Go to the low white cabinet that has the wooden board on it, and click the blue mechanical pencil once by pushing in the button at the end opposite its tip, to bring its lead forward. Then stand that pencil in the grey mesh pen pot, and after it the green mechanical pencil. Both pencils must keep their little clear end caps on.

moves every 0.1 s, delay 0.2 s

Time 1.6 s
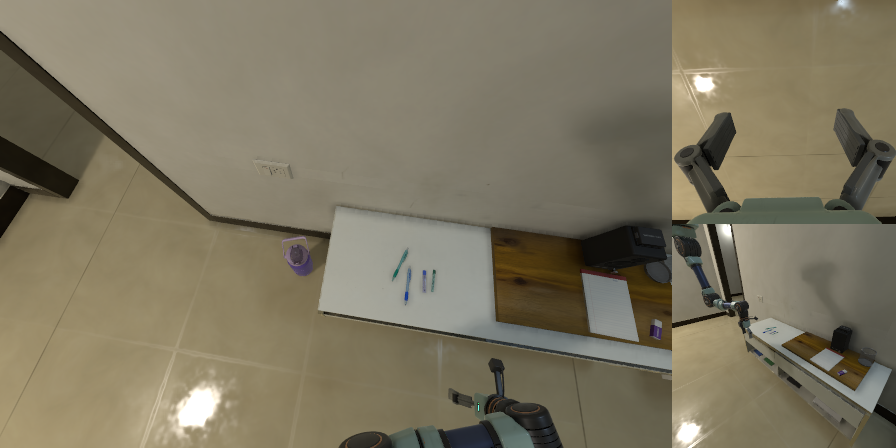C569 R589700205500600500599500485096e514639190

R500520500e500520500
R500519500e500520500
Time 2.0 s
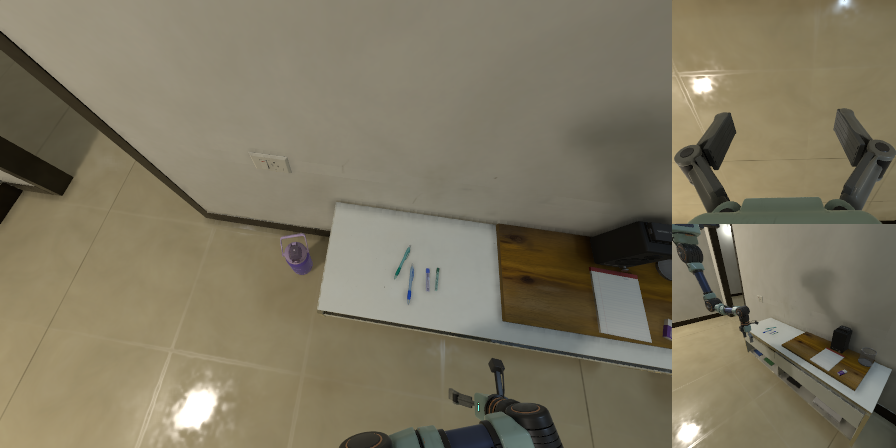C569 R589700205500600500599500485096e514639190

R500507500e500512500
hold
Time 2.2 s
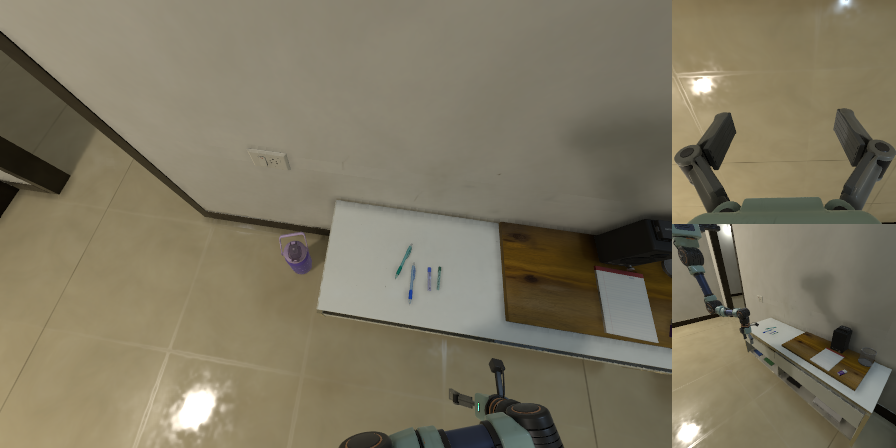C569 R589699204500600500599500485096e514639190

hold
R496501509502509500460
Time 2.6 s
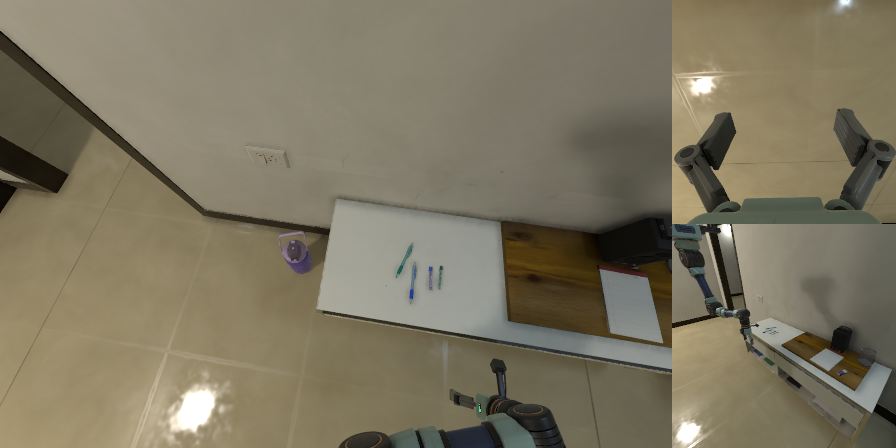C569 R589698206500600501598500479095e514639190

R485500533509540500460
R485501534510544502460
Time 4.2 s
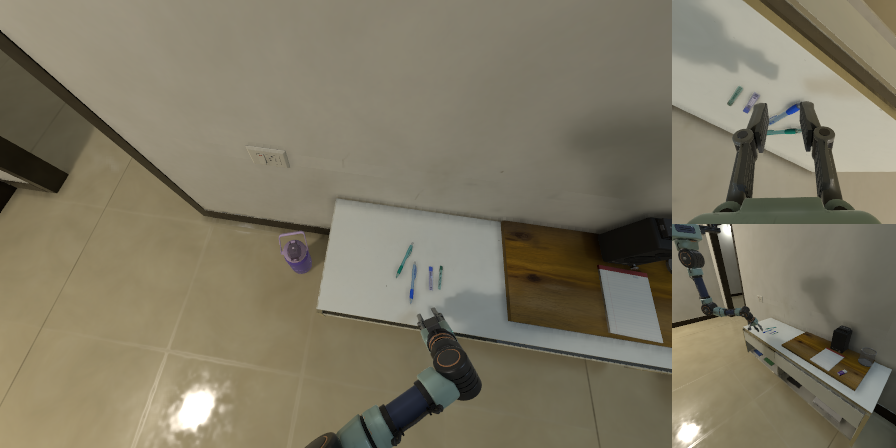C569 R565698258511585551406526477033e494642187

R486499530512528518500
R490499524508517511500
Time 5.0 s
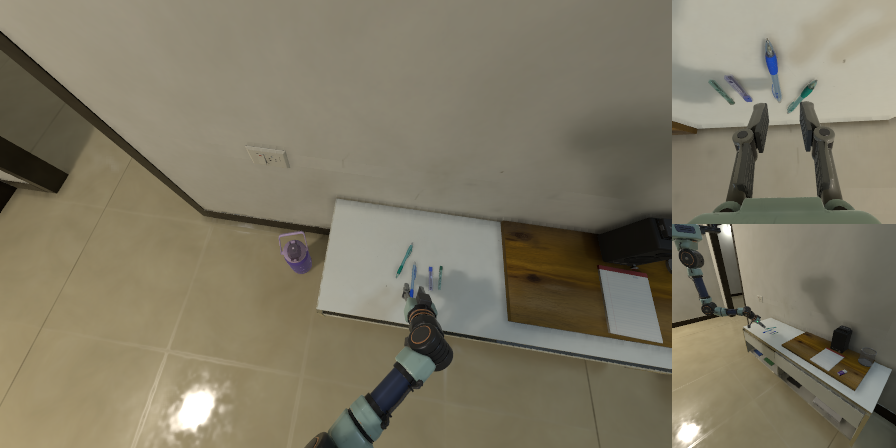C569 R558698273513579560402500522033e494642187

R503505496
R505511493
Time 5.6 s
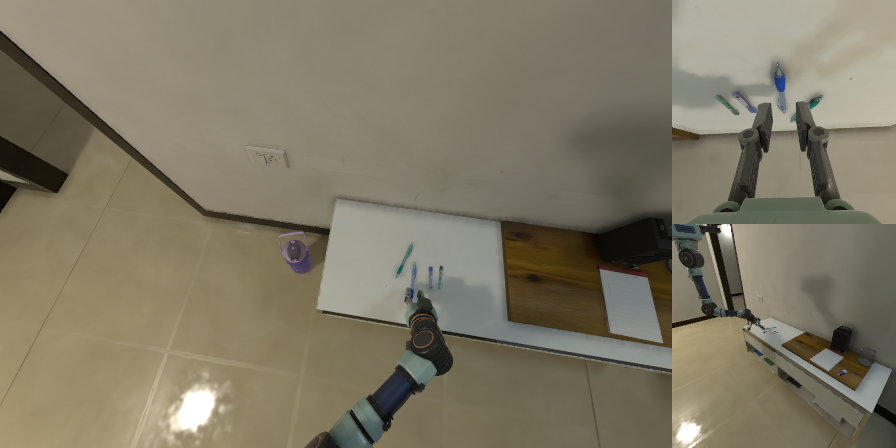C569 R560705270512579560402500521025e495642188

R500512499
R500507500
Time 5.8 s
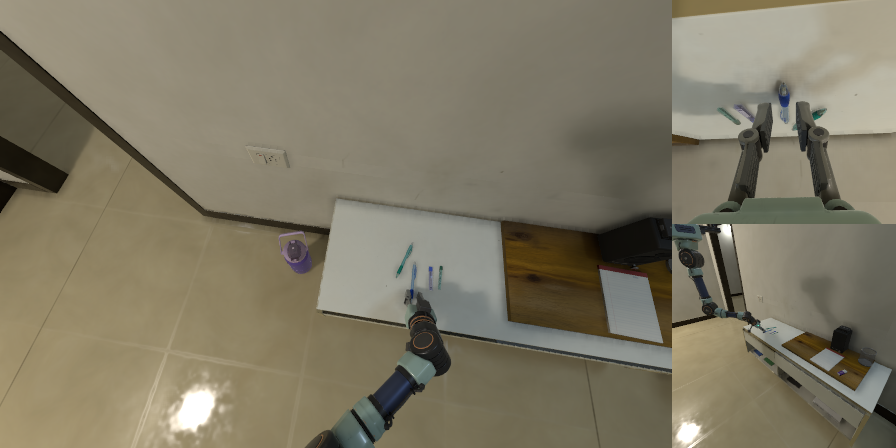C569 R560709269513579560402500520025e495642188

R500503500
hold
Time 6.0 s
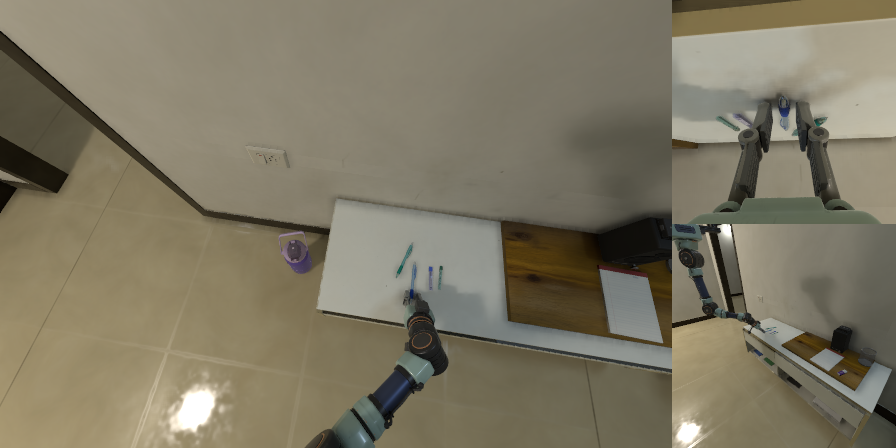C569 R560711269513579560402500520025e496642189

hold
R500501500500500500476
hold
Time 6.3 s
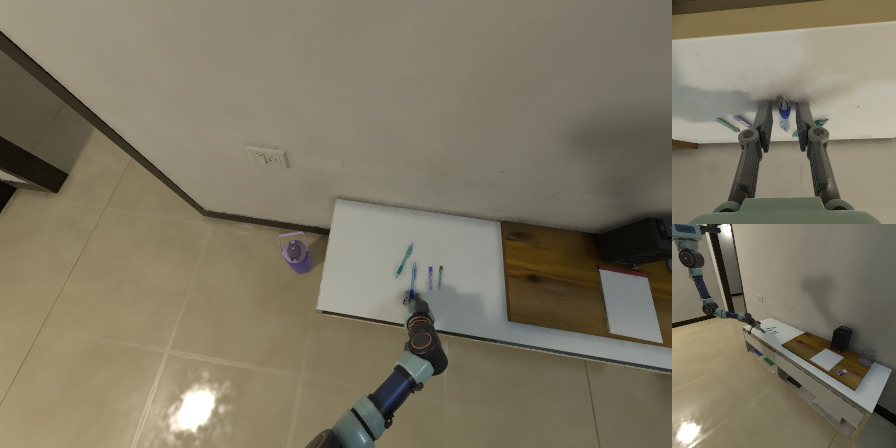C569 R560711269513579560402500520025e496642188

hold
hold
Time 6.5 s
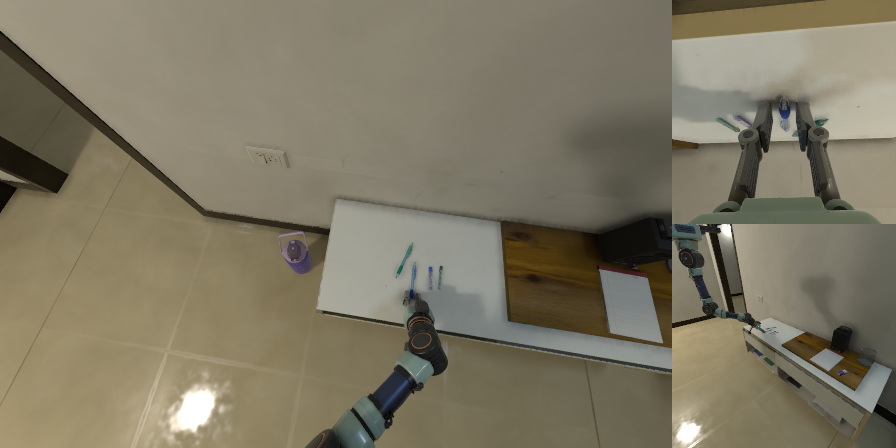C569 R560711269513579561402500520019e496642188

hold
hold
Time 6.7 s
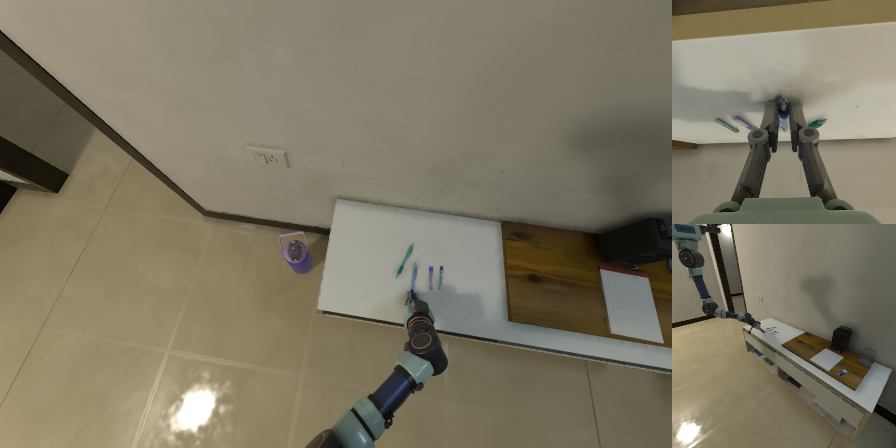C569 R560711269513579560402500520010e496642188

hold
hold
R500492500500497497500
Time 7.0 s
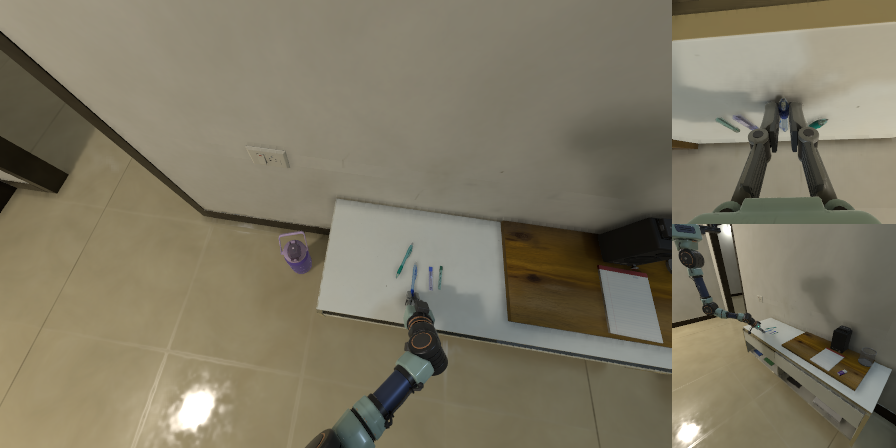C569 R560711269513579560402500520010e496642188

R500483500499491493500
R500480500498480484500
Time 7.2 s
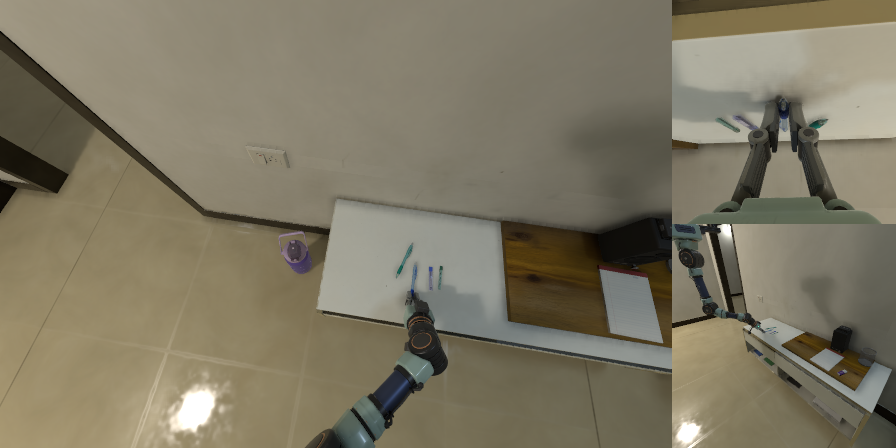C569 R560710269513578561402502519010e495642188

R500482500498470476500
R500483500497465471500
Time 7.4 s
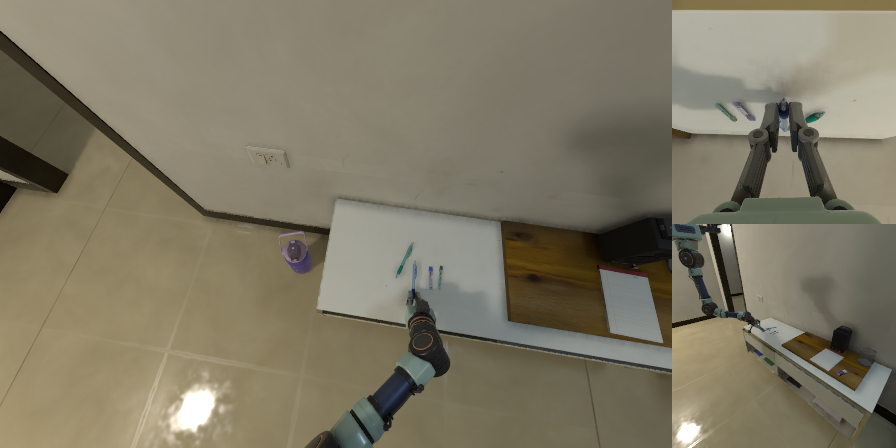C569 R560705269513578561401513505010e494642187

R500485501497465470500
R500486501497465469500
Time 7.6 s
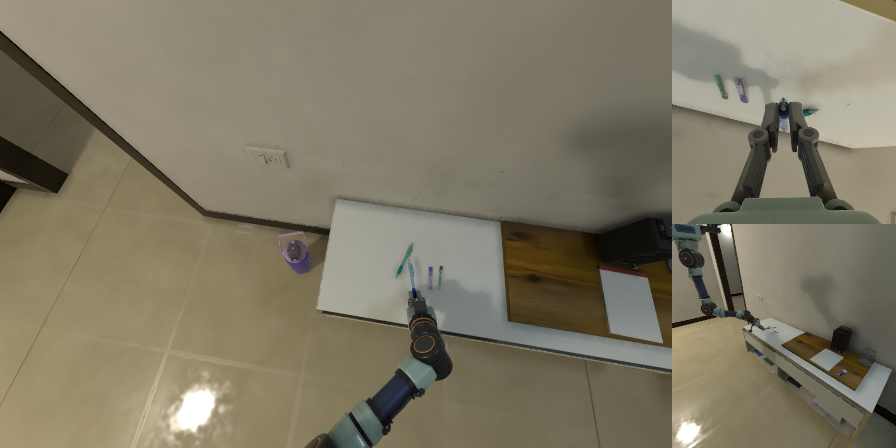C569 R560702269514576563408533480010e493642186

R500487501497466469500
R500487501497466468500
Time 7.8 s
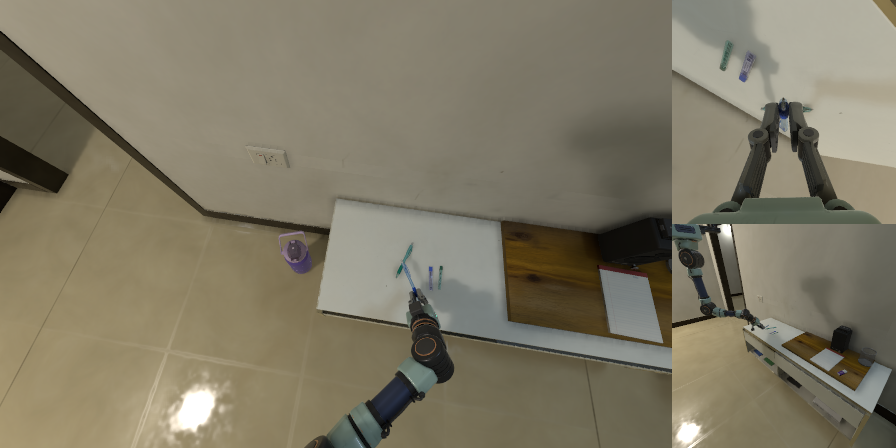C569 R560699269514574565426552457010e492642185

R501487501497466468500
R501488501496466468500
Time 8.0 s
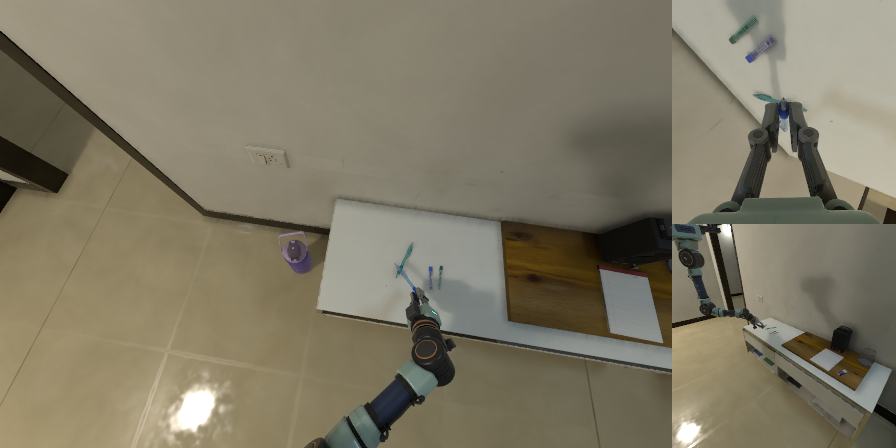C569 R560696270515572567453565440010e491642185

R501488501496467467500
R500488502496468467500
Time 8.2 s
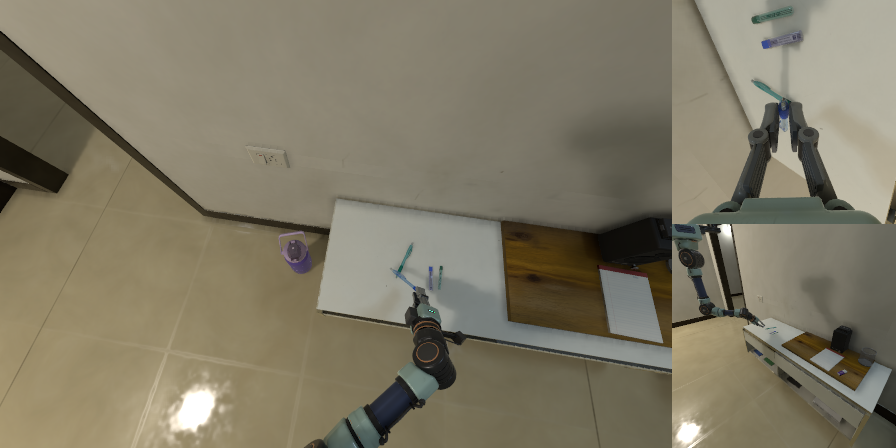C569 R560693270515571569486571431010e491642184

R500487502496469466500
R501487502496469466500
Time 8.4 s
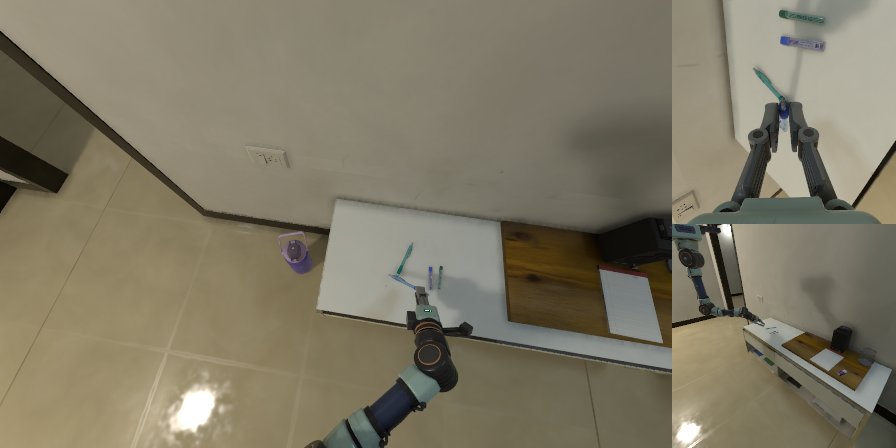C569 R560690270515569571521568430010e490642184

R502487503496469466500
R502486504496469465500
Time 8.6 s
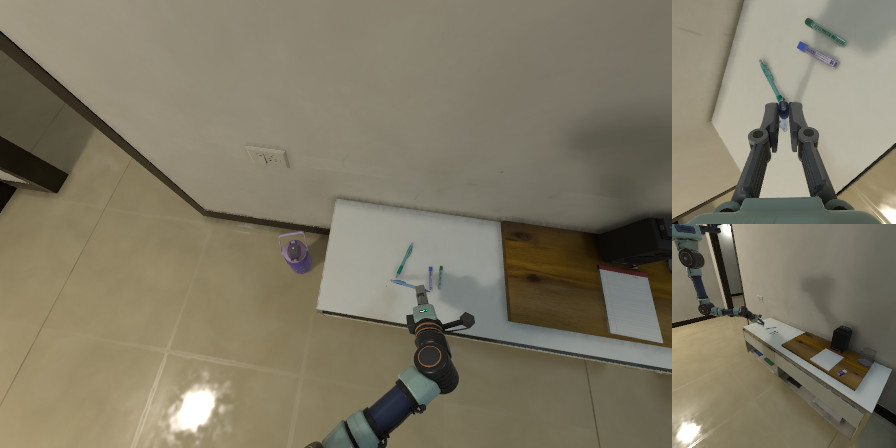C569 R560687270516567573552557436010e489642184

R502486504496471466500
R502488504496473468500
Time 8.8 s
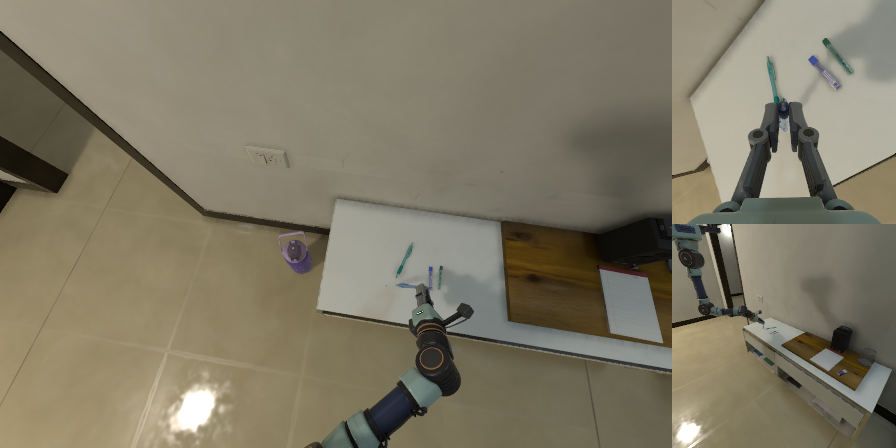C569 R561684271516565574578538450010e489642184

R502493505497478473500
R502502504498487483500
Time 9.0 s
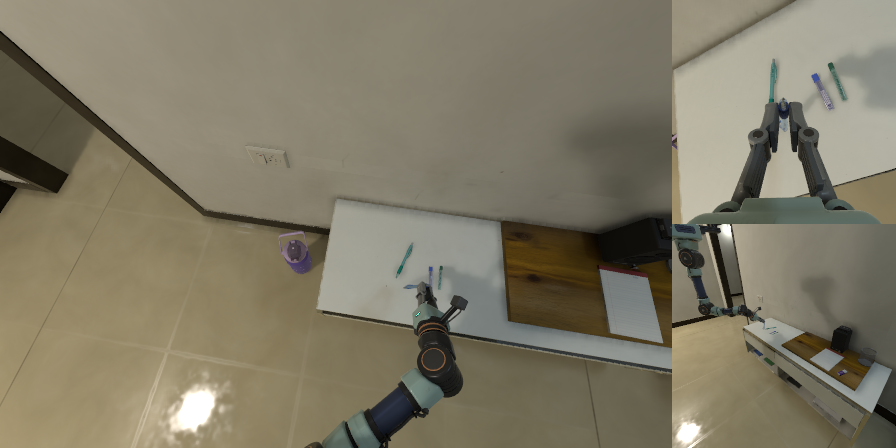C569 R561682272516563576593516467010e490642184

R501509502499495493500
R500508500
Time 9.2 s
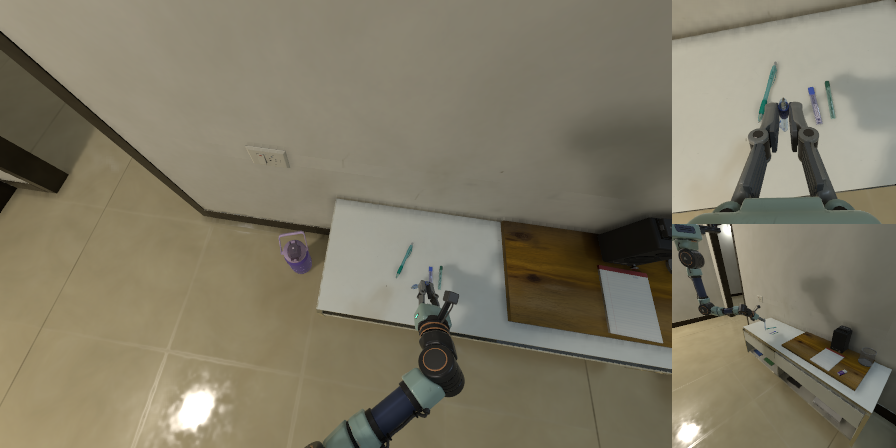C569 R562682273517562577597502477010e490642184

hold
hold
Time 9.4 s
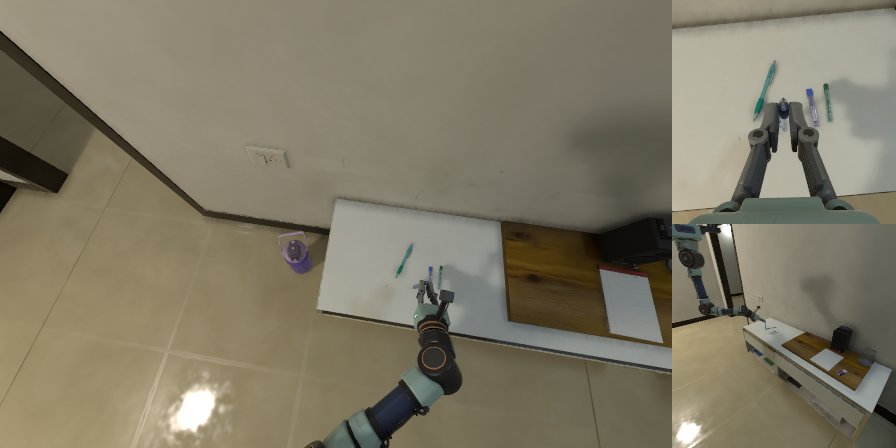C569 R562684273517562577598500479010e490642184

hold
R500503500
R500506500
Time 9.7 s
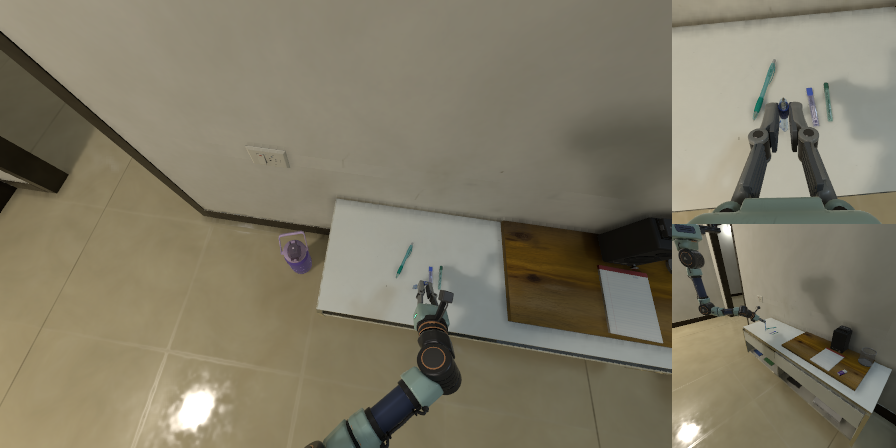C569 R562684273517562577598500478010e490642184

R500507501
R500506500
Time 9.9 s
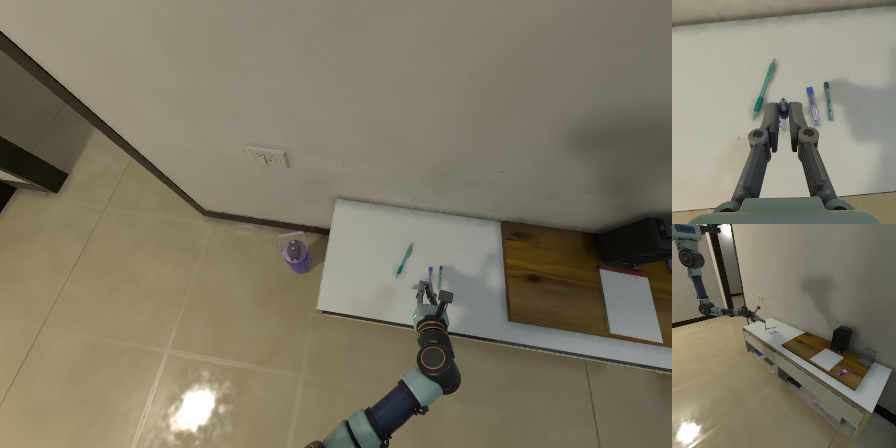C569 R562685273517562577598500478010e490642184

R499505500
R499505500
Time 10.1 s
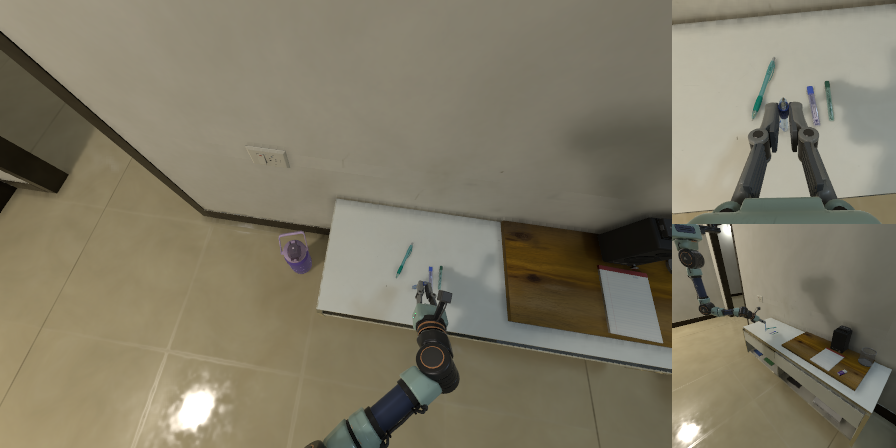C569 R562686273517562577598500478010e490642184

hold
R499504499
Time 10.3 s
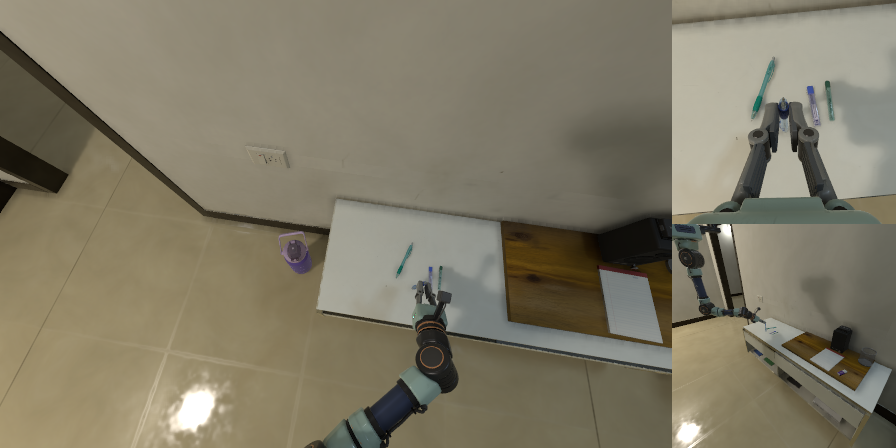C569 R562686273517561577598500478010e490642184

hold
hold
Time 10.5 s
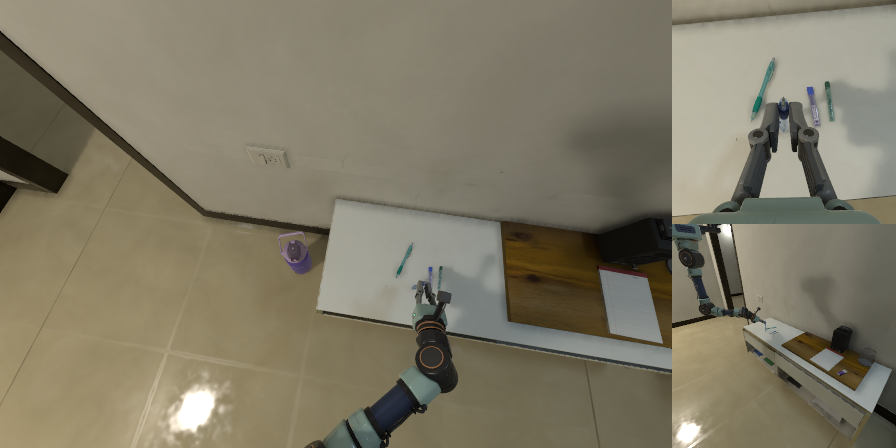C569 R562686273517561577598500478010e490642184

R500491499498501501500
R501476500497504501500
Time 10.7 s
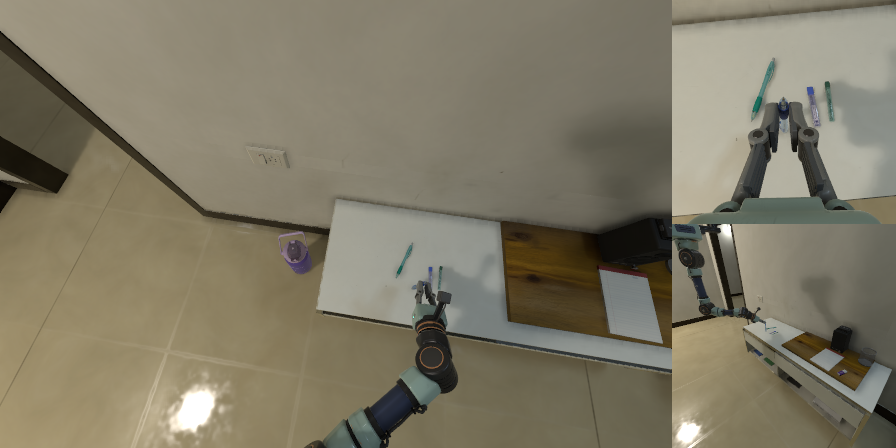C569 R562686273517561577598500478010e490642184

R509459505495511503500
R518449510493520504500
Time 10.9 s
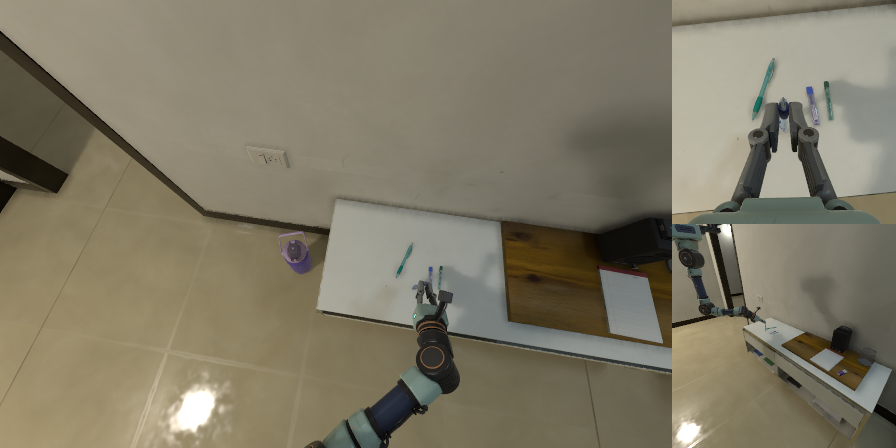C569 R562682273519563576597500476010e490642184

R529448515492527505500
R535451519493530504500
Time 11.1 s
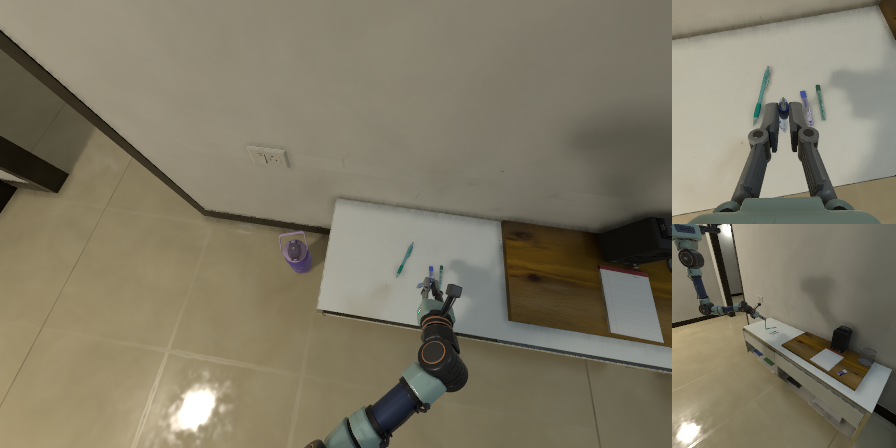C569 R566671275526567569593502463010e492642186

R536458520494527503500
R533465518495522502500
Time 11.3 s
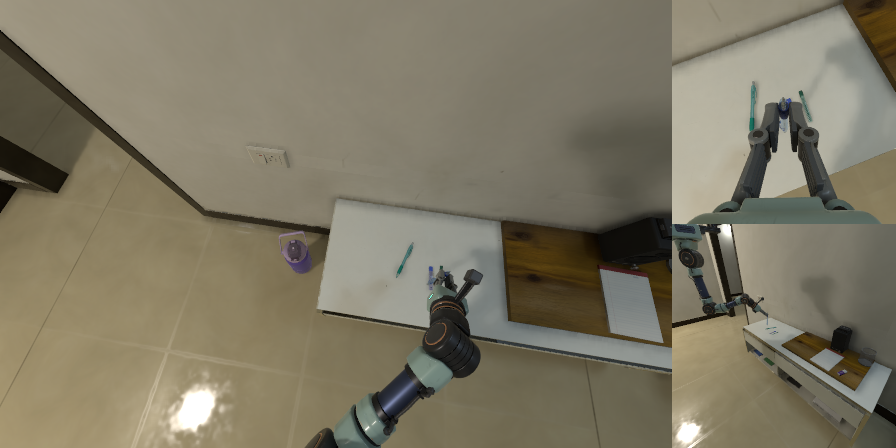C569 R573661279538572558582502443010e499642193

R525477513497515501500
R515487508499508500500
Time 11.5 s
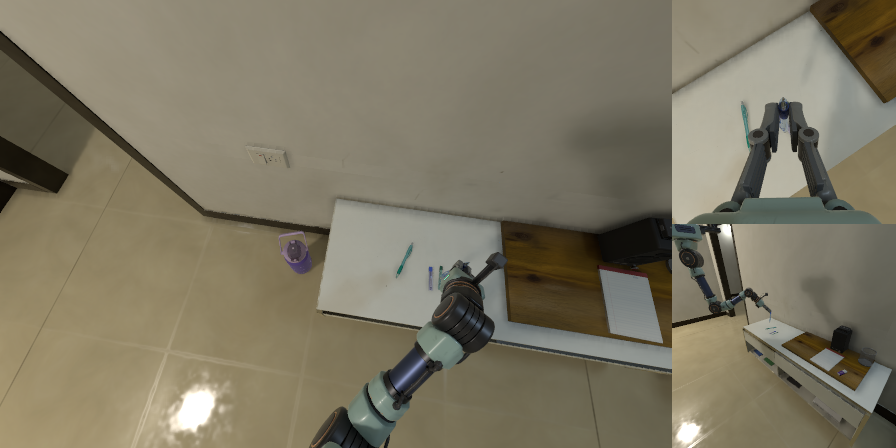C569 R580653283546575548572501430010e507639202

R506495503500504499500
hold
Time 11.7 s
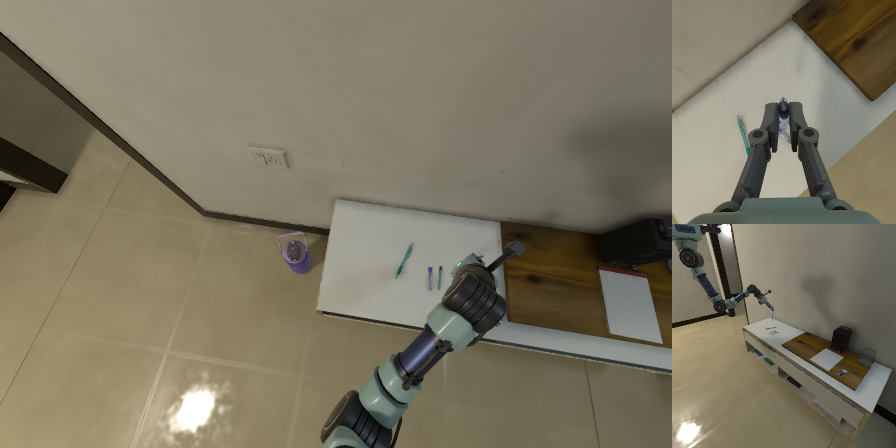C569 R584650285549575544567501426010e510638206

R500500500500500500500
hold
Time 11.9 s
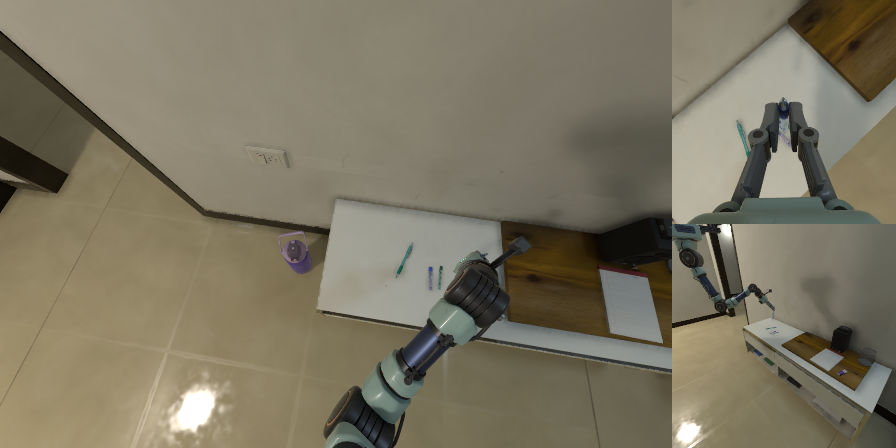C569 R584650285550575543565500424010e510638207

R500500500
B500497500
